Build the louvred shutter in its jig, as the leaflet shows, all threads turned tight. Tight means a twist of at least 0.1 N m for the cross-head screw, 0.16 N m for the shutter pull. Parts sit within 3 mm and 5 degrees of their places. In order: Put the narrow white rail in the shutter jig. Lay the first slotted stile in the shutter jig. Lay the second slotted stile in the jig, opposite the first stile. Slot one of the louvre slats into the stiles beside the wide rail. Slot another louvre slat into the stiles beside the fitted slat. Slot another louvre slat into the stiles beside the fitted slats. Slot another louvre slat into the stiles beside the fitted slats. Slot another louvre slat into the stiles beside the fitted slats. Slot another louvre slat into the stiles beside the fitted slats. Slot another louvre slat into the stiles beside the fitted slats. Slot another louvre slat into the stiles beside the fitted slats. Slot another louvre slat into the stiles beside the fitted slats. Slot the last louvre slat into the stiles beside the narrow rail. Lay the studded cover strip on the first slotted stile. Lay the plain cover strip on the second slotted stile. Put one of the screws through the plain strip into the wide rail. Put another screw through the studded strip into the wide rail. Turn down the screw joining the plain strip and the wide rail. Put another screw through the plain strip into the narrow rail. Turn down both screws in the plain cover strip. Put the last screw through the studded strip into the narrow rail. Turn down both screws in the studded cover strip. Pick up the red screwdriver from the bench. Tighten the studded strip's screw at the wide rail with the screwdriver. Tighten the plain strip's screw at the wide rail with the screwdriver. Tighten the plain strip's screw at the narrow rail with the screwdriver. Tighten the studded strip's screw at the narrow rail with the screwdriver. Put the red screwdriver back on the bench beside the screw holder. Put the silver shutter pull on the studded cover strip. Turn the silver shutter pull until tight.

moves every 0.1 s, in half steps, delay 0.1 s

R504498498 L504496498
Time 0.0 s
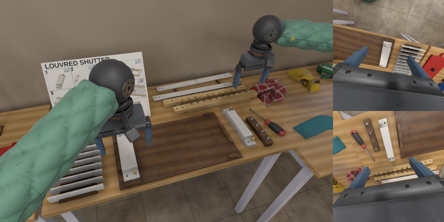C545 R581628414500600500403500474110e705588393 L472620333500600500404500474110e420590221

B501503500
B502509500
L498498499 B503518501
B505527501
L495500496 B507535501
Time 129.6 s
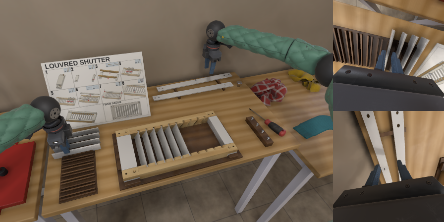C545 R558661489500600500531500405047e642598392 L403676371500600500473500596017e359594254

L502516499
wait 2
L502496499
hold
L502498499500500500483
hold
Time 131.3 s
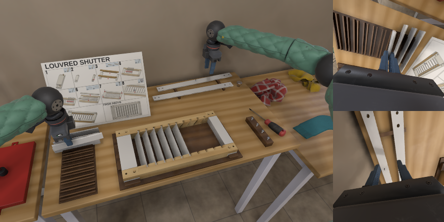C545 R558661488500600500531500405047e642598391 L411664372499600504464496593005e360589255

L613498512513464506500e527476579
L616498511513464506500e530476584
L614496510513464506500e538472592
L612496510512464508500e545470601
L610496509512464510500e554470608
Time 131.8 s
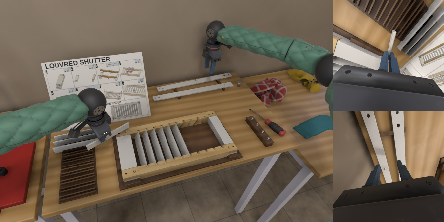C545 R558661489500600499531500405047e641597392 L440664375490598514436483575005e367582272

L610496507510464509500e561472612
L610496507510464509500e574472618
L610496509510464509500e585474621
L608496507509464511500e592476619
L608494507507464512500e602480620
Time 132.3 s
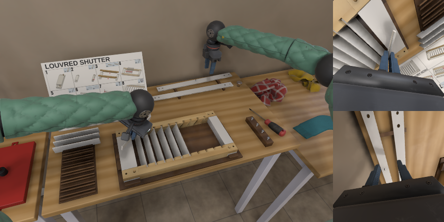C545 R558661489500600499531500405047e642597391 L473664378474595517416469545005e389571306

L607496506507464512500e609484613
L605496504507464512500e618490608
L606496502505464512500e623496601
L607496504505462512500e625498593
L603496503502464513500e628502583
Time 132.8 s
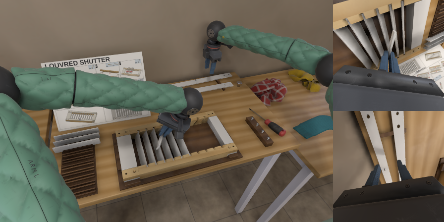C545 R559661489499600499531500405047e642597391 L499663380459590512411457516005e414566328

L601496503502466513500e624508574
L599496502502466513500e622514567
L591494502501468511500e613516556
L577498500499472510500
L553508497500480508500
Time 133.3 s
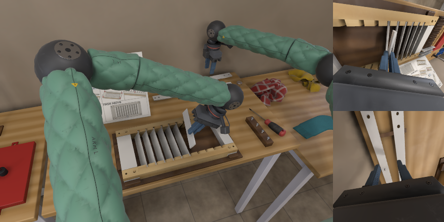C545 R559661489499600499531500405047e642597391 L526663382446584498417446487005e446565346

L529518494501486504500
L504520493499492502500
L492518493
L491510495
L495502496
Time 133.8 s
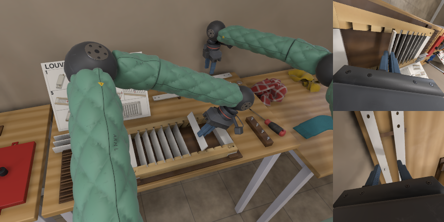C545 R559661489499600499531500405047e641597391 L533667381443582490421442478005e455569351

L499498498
hold
hold
hold
hold
hold
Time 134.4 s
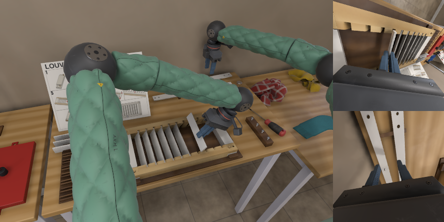C545 R559661489499600499531500405047e642597391 L533668381443582491421442478005e455569351

L497498497
L495498496
hold
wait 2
L495504496
L489510495
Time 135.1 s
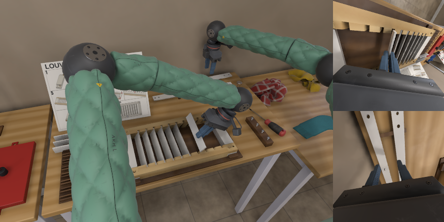C545 R559661489499600499531500405047e642597391 L532668381443582491421442478005e454569350

L489510495
L493506494
L496504493
L496504493500498500500
L495504494498498499500
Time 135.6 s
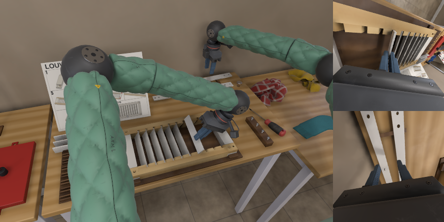C545 R559661489499600499531500405047e642597391 L530671380443582491421442478005e453571351

L493506494496498499500
L490510493496496499500
L485514494496496499500
L483516493496498499500
L483518493496498499500
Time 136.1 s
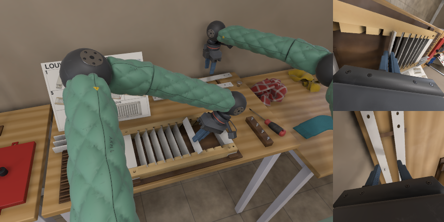C545 R559661489499600499531500405047e642597391 L529674379444582487421442478005e451573351

L485516494e498522506
L487512496e501514504
L493504496
hold
hold
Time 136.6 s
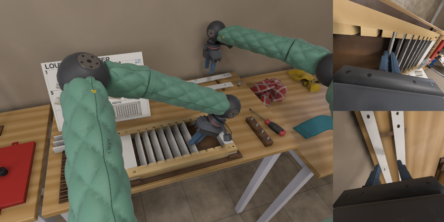C545 R559661489499600499531500405047e642597391 L526678379445582485421443478005e449575351

hold
L497496497500500500510
L497496497500500500509
hold
hold
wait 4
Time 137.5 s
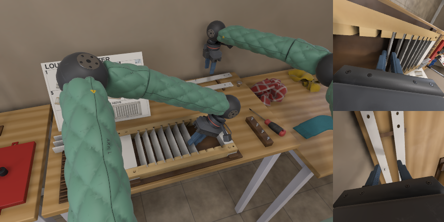C545 R559661489499600499531500405047e641597391 L525678379445582485421443478014e449575351

L508488500
L520470504
L515454506501504498500
L498446508501512496500
L463454506500520492500
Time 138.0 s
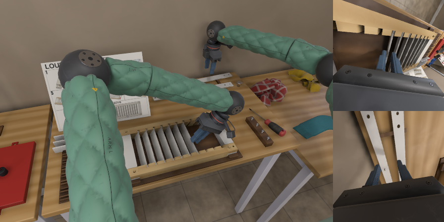C545 R559661489499600499531500405047e642597391 L528673380445582485421443479014e450573350

L424474503501528488500e417488463
L398492501502534486500e394494450
L390494499502538486500
L390494499500538485500
L394494498498536487500
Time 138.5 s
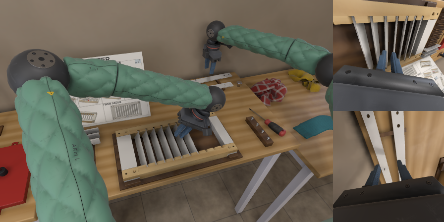C545 R558661489500600500531500405047e641597391 L509667381452588501412452501014e427568338

L394496498498536487500e387518423
L397496497498536487500e393518417
L395494496496536486500e397524411
L393494496496536486500e402530407
L393494496495536488500e409532405
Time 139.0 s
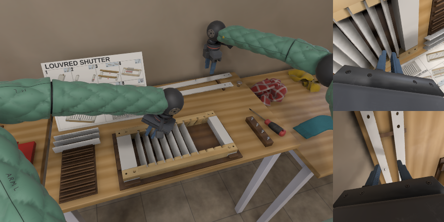C545 R559661489499600499531500405047e642597391 L481666381466593512412464532014e396571315

L393494494493536488500e419536406
L393494496493536490500e429536408
L393494496493536490500e437538411
L393496494491536489500e446538415
L394494492488536490500e455534424
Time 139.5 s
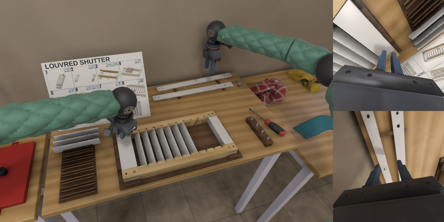C545 R558661489499600500531500405047e642597391 L452665381482597515425476561014e374578287

L393494494490538491500e465532434
L396494492490538493500e473530444
L398494493490536493500e480524455
L398492493487534494500
L406492493489532495500
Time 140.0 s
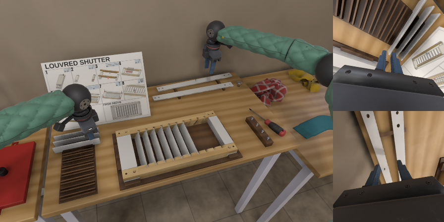C545 R558661488500600500531500405047e642598391 L420664379496600508451491587014e363587263

L419494493490530497500
L431502492492524498500
L449514496494518498500e501508511
L470522497496512501503
L490522499
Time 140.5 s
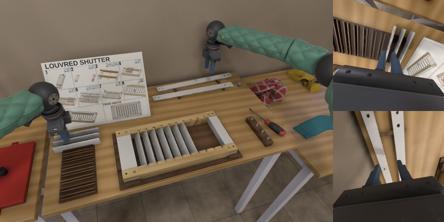C545 R558661488500600500531500405047e642598391 L402666377501600501470499596014e361590258

L499518498
hold
L502498499
hold
hold
